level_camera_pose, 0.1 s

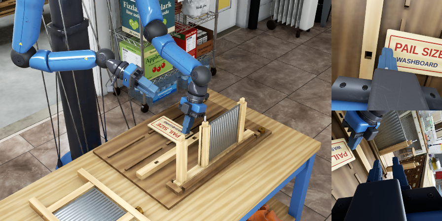R -53 826 1340, 81 38 -45, 15 -87 -47, 24. L 68 999 1334, -25 94 -24, -70 0 72, 0. Base. Camera 1055, -1 56 83, 100 1 0
R487707585581538455515413453024 L517750584475594476430500572000 B500500500

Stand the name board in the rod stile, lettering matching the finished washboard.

R484713594586531459517408465024
